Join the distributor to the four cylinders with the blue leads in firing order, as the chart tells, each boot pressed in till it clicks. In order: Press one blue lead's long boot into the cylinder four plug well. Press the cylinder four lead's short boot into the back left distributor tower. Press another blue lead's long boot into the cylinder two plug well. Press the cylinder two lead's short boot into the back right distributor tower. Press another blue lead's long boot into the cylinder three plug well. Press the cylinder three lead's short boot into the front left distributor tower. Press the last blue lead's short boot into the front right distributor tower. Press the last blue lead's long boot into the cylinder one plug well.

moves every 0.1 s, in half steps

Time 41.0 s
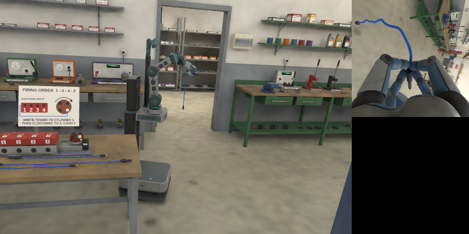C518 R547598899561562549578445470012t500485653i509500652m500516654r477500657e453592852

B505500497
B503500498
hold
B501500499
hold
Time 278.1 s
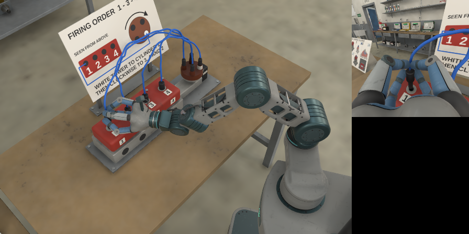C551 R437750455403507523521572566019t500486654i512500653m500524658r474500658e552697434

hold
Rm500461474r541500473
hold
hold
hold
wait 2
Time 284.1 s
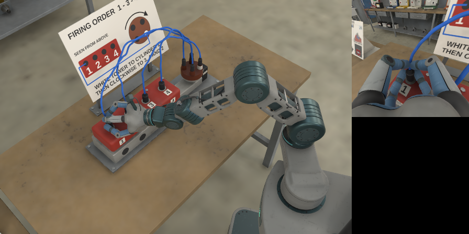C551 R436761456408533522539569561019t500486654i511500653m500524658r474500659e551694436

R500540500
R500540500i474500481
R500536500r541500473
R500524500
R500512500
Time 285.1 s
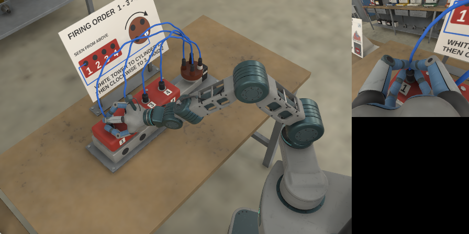C551 R436761456409535522541568560019t500486654i511500653m500524658r474500659e551693436

Ri473500481
Rt500518489
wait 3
R500500500500500500500t500517489i474500481
R500502500t500507495i486500490m500473484r529500483
Rt500487502i511500501m500498496r504500495
Rt500473503i529500504m500516499r485500498
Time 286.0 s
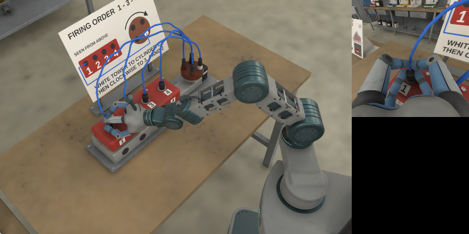C551 R436760456409534522540569561027t500480654i516500653m500527657r472500658e551693436

R500500500t500471504i532500505m500519500r482500499
R504498500m500519500r481500500
R506492500t500493500i511500501m500509500r492500500
R510488498t500499500i503500500m500502500r499500500
R516482494t500501500
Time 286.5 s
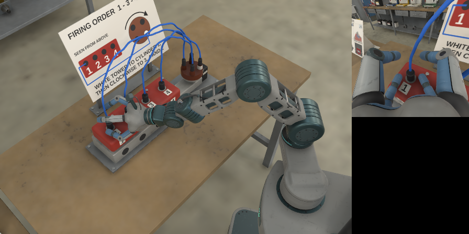C551 R437758455409535522541568561069t500456657i544500657m500544657r456500657e552692436

R524480490
R538476484m500499500
R552474478
R564470472
R574470468
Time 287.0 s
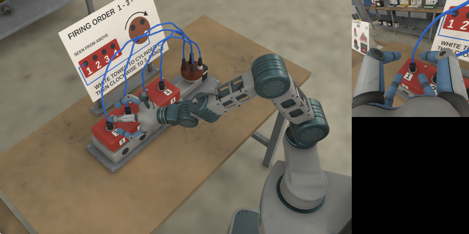C551 R450751450409535522541568561068t500457657i544500657m500544657r457500657e563685433

R582472464e580472480
R590476464
R592480466
R584484468
R572486472
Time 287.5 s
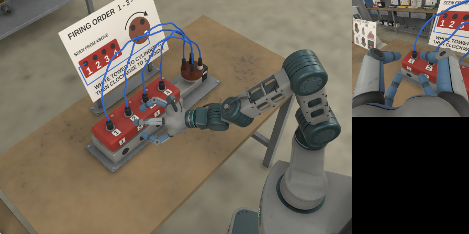C551 R472746441409535522541568561067t500457657i544500657m500544657r457500657e584678429

R562488478
R546492484
R532496488
R516500494
hold
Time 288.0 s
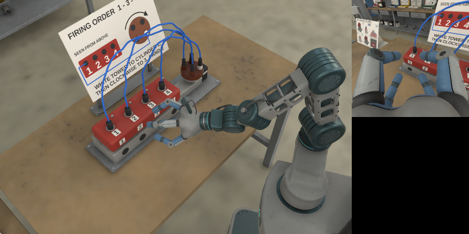C551 R482744438409535522541568561067t500457657i544500657m500544657r457500657e594675427

R500500500
hold
hold
hold
hold
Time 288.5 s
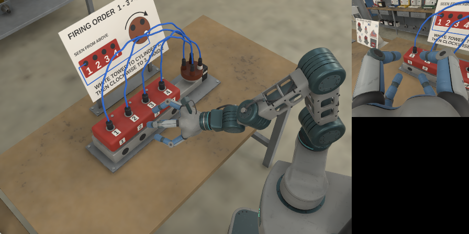C551 R482744438409535522541568560067t500457657i544500657m500544657r457500657e594675427

hold
hold
hold
hold
hold
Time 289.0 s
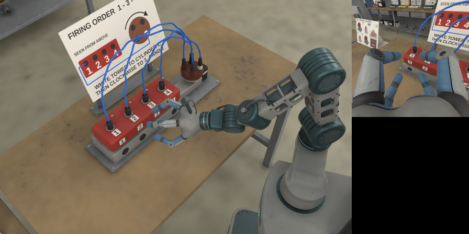C551 R482744438409535522541568560067t500457657i544500657m500544657r457500657e594675427

done
